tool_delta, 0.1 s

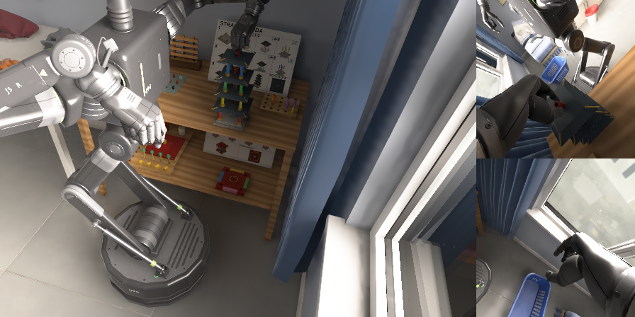R -162 527 575, 0 100 0, 99 0 -16, 23, tips 15 20 125, 15 73 125, 7 44 74, -10 40 66, -22 39 59. L 51 656 1270, 0 100 0, 53 1 85, 5, tips 15 -32 124, 16 -59 126, 7 -45 63, -10 -43 56, -22 -41 51. Base. Camera 1757, 6 70 71, 100 -8 0

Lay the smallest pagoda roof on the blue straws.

R500500500500500500501t500500500i500500500m500500500r500500500l500500500 L500500503500500500495t502486496i502514496m500500501r500500500l500500500 B500500500
